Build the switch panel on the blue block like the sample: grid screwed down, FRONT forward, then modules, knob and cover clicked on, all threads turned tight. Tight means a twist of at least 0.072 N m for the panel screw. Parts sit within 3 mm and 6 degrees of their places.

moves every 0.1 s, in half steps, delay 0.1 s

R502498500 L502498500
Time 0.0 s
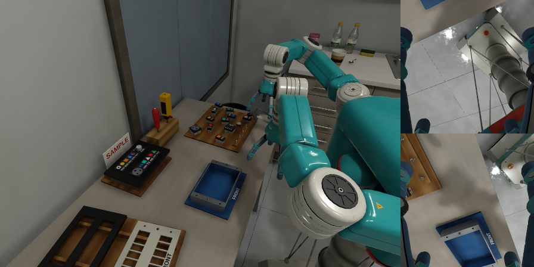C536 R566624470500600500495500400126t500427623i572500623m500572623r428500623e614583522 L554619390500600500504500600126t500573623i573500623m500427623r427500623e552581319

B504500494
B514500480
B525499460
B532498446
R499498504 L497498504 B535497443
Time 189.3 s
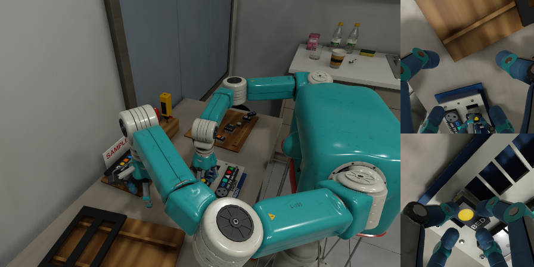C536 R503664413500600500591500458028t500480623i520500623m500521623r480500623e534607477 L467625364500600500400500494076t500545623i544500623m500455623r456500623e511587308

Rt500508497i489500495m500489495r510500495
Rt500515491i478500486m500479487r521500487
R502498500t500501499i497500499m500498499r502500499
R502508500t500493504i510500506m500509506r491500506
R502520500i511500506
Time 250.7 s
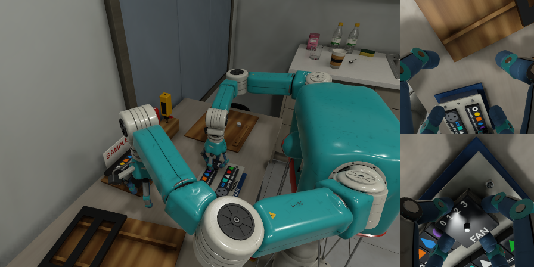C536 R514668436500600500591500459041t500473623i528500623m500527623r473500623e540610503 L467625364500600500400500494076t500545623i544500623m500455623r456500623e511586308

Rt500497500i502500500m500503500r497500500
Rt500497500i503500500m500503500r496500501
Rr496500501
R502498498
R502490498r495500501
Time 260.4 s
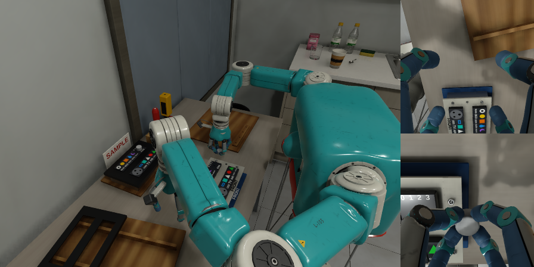C536 R518662445500600500593500536016t500486622i514500622m500516622r484500622e543606510 L484625353500600500405499468076t500545623i544500623m500455623r456500623e521586292

R484496453
R491502478
R497504493500500502500
R502506500
R502506500
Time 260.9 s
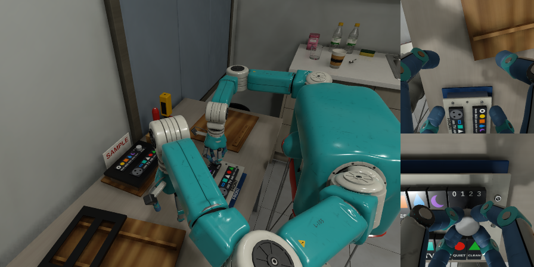C536 R514662437500600500593500536016t500486622i514500622m500516622r484500622e540606503 L484625353500600500405500468076t500545623i544500623m500455623r456500623e521586292

R502504500
hold
hold
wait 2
R502500500
R500506498
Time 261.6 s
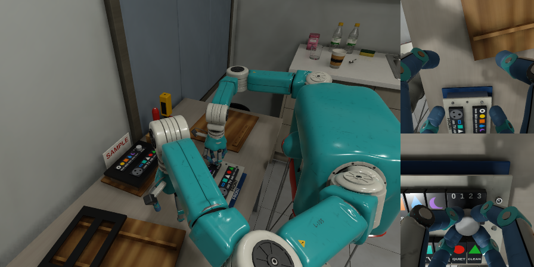C536 R514664437500600500593500536016t500486622i514500622m500516622r484500622e540607503 L484625353500600500405500468076t500545623i544500623m500455623r456500623e521586292

R500510498
R502510498
R502508498
R502508498
hold
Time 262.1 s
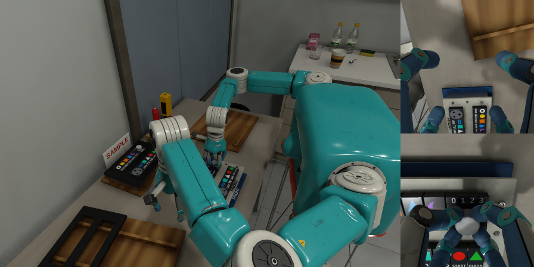C536 R514667436500600500593500536016t500486622i514500622m500516622r484500622e540608503 L484625353500600500405500468076t500545623i544500623m500455623r456500623e521586292

hold
R502498498t500530476i459501458r540501461
hold
R502500500
R502508498
R502516498
R502524500
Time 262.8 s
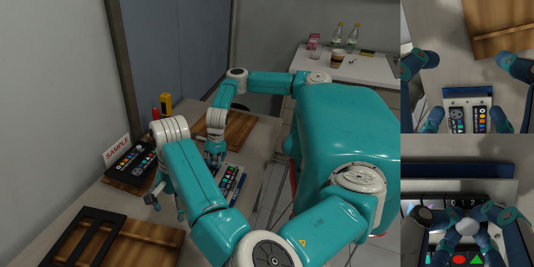C536 R514668436499600500593501536016t500486622i514500622m500516622r485500621e540609503 L484625353499600500405499468076t500545623i544500623m500455623r456500623e521586292

R502530500t500531474m500459461
R502530498
hold
hold
R502514498
R502506498
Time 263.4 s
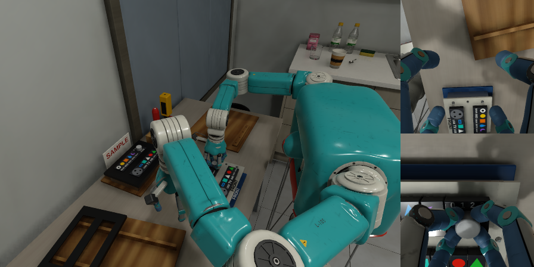C536 R514669437499600500593501536016t500487621i514500622m500516621r485500621e540610503 L485625353499600500405499468076t500545623i544500623m500455623r456500623e521586292

R502496498
R502490498
R502488498
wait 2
R502492498
R502494498t500524483i466500473m500466474r534500474
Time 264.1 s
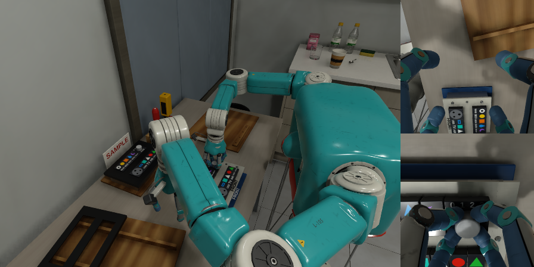C536 R514669437500600500593501536016t500486622i514500622m500516621r485500621e540610503 L484625354500600500405499468076t500545623i544500623m500455623r456500623e521586292

Rt500509495i486500493m500486493r514500493
Rt500499500i501500500m500501500r499500500
R502496498t500498500i501500500m500502500r498500500
Rt500498499i502500499m500502499r498500499
Rt500497499i502500499m500503499r497500499
hold
Rt500498500m500502500r499500500
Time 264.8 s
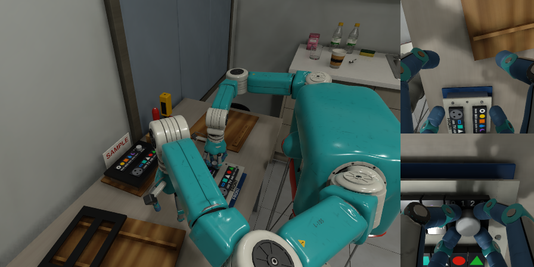C536 R514668436500600500593500536024t500482621i518500622m500519622r481500621e540609503 L484625353500600500405500468076t500545623i544500623m500455623r456500623e521586292

R502496500m500500501
R502484500
R502468500t500495501i507500501m500504501r495500501
R504454501t500489502i512500501m500510501r489500502
R506446499
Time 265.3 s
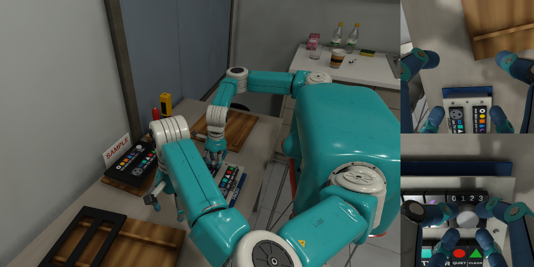C536 R514663436500600500593500536035t500476622i524500623m500524623r476500622e540606503 L484625353500600500405500468076t500545623i544500623m500455623r456500623e521586292

R506450499t500493501
R507462497i504500500r496500500
R504478499i502500500m500502500
Rt500499500
R502496500
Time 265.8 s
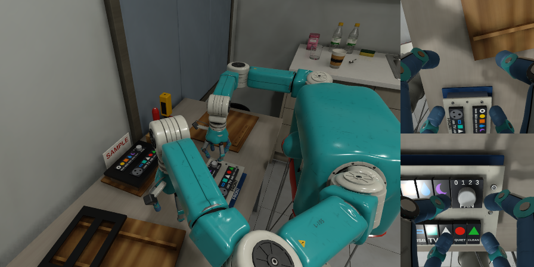C536 R515655436500600500593500536050t500468623i532500623m500532623r468500623e540602503 L484625353500600500405500468076t500545623i544500623m500455623r456500623e521586292

hold
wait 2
B500500496
B502500485
B504500468
L499498504 B505499452
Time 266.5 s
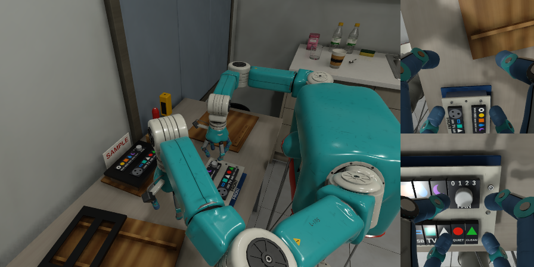C536 R516655440500600500595500532050t500468623i532500623m500532623r468500623e543602506 L482625358499600500404499472076t500545623i544500623m500455623r456500623e515586296

B506498442
R502498502 B508496435
R502498502 L500498502 B509494433
B509491438
B508489448
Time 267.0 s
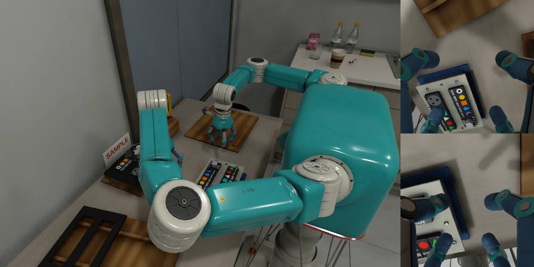C536 R522655459500600500600500509050t500468623i532500623m500532623r468500623e561602516 L470625388500600500400500495076t500545623i544500623m500455623r456500623e491586316

B506486459
R500498498 B505484468
L505496497 B503483480
L503496496
hold
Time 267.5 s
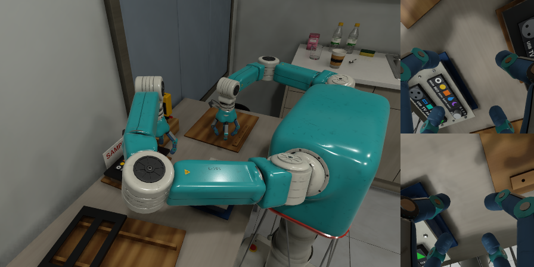C536 R526655469500600500600500497050t500468623i532500623m500532623r468500623e575602521 L466625405500600500400500508076t500545623i544500623m500455623r456500623e476586334

R503496496
L502498500
hold
hold
hold
